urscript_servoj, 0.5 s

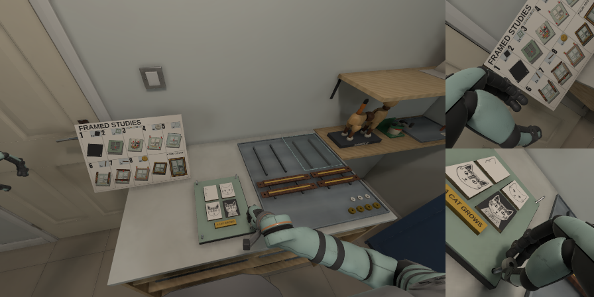R joints 5 42 -47 131 28 -97 90, 312 -173 60, 1 -1 -100, 100 -1 1, 10, tips 13 26 105, 21 49 106, 6 49 105. L joints 34 104 -38 105 115 -52 15, 440 447 311, 0 0 -100, -97 25 0, 30, tips 12 -18 104, 17 -61 105, 4 -61 105. Torso joints 381. Base. Head -12 42. Camera 82 -15 668, 71 -15 -69, -20 -98 0
servoj([0.0940, 0.7319, -0.8135, 2.2840, 0.4827, -1.6930, 1.5752]) # right
rq_move(222) # right
set_thumb([0.013, 0.026, 0.105]) # right
set_index([0.021, 0.049, 0.106]) # right
set_middle([0.006, 0.049, 0.105]) # right
servoj([0.5933, 1.8077, -0.6600, 1.8279, 2.0062, -0.9032, 0.2682]) # left
rq_move(159) # left
set_thumb([0.012, -0.018, 0.104]) # left
set_index([0.017, -0.061, 0.105]) # left
set_middle([0.004, -0.061, 0.105]) # left
set_torso([0.381])
set_base([0.000, 0.000, 0.0000])
set_head([-0.2012, 0.7416])

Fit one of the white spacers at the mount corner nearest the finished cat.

servoj([0.0904, 0.7322, -0.8251, 2.2623, 0.4570, -1.6614, 1.5713]) # right
rq_move(255) # right
set_thumb([0.014, 0.034, 0.102]) # right
set_index([0.020, 0.044, 0.104]) # right
set_middle([0.005, 0.045, 0.104]) # right
rq_move(158) # left
set_index([0.017, -0.060, 0.105]) # left
set_base([0.000, 0.000, 0.0001])
